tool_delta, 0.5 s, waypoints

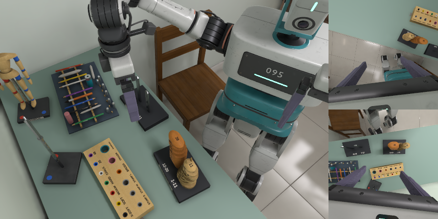R -98 535 443, 6 100 -5, 30 -7 -95, 128. L 330 466 283, 0 100 0, -86 0 51, 128. Base. Camera 884, 0 80 60, 100 0 0

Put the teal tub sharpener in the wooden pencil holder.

R397380595504498618500 L500500500 B500500500
